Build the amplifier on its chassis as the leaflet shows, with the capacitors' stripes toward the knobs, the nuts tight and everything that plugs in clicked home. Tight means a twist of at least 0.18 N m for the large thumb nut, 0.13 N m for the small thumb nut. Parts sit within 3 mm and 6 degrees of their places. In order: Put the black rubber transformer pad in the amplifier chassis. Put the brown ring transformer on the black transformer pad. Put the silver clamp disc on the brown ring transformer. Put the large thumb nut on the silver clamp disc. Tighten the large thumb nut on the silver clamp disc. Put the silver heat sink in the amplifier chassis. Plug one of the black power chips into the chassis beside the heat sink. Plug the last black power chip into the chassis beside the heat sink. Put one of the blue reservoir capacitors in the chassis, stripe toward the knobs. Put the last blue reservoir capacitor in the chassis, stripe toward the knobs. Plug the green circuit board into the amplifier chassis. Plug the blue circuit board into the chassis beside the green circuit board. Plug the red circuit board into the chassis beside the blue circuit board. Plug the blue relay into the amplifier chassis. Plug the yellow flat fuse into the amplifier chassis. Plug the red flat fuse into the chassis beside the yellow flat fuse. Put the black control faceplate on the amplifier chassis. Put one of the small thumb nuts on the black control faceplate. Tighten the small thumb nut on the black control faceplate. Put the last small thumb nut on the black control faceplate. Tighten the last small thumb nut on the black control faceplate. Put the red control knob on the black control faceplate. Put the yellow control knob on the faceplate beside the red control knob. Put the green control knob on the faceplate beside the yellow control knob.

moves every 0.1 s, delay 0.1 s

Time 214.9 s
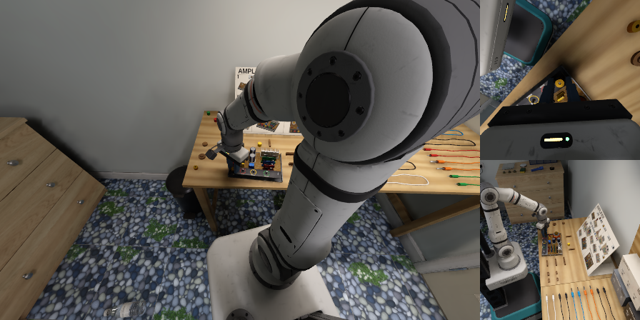C550 R493631345500600500418500558022e525515278 E486550

R501500500500446500486
R500500500501455500500
R500500500500469500500
R500500500500493500500
R500499500500516500500
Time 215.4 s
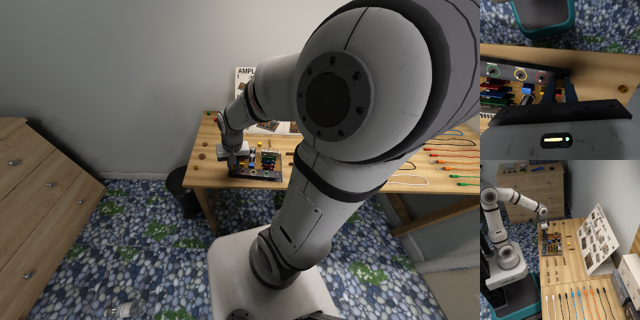C550 R494631345500600500401500487016e525515278 E486550

R500499500500536500500
R500499500500549500500
R500499500500554500500
R500499500500554500500
R500499500500554500500
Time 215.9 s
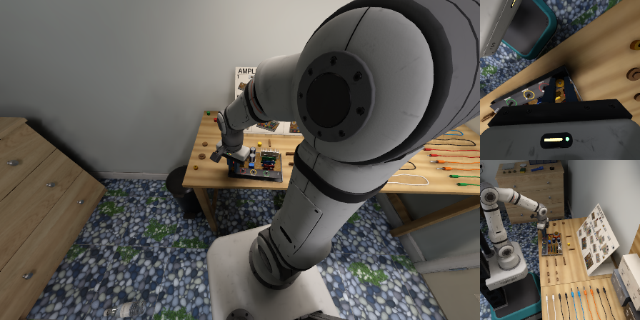C550 R494631345500600500418500557016e525515278 E486550

R499499500500555500500
R499499500500555500500
R499499500499554500500
R499499500499554500500
R499499500499555500500
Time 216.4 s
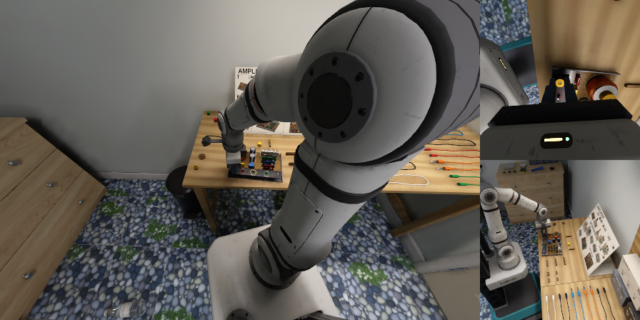C550 R494631345500600500503500600016e525515278 E486550

R499499501500555500500
R499499501500554500500
R499499501500554500500
R499499501500554500500
R499499501499548500500
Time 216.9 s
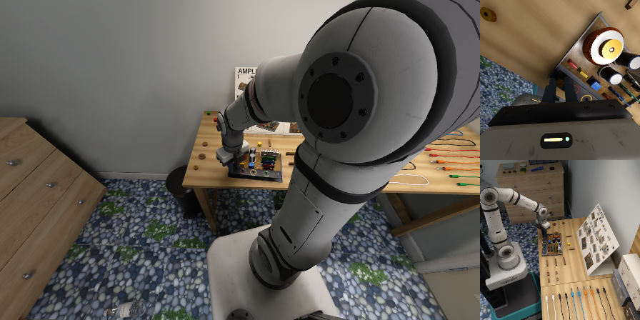C550 R494631345500600500585500552016e525515278 E486550

R500499501500540500500
R500499501500531500500
R500499501500523500500
R500499501500515500500
R500499501500509500500
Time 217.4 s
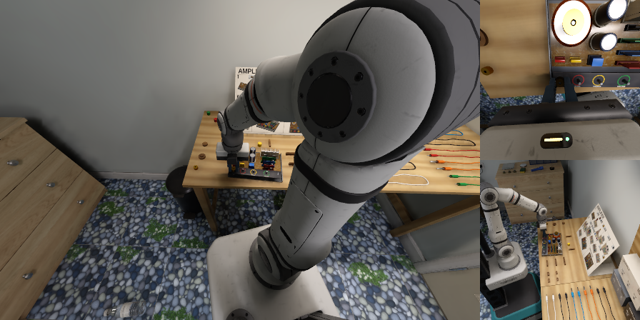C550 R494631345500600500600500494016e525515278 E486550

hold
hold
R500499501500515500500
R500499501500528500500
R500499501500525500500
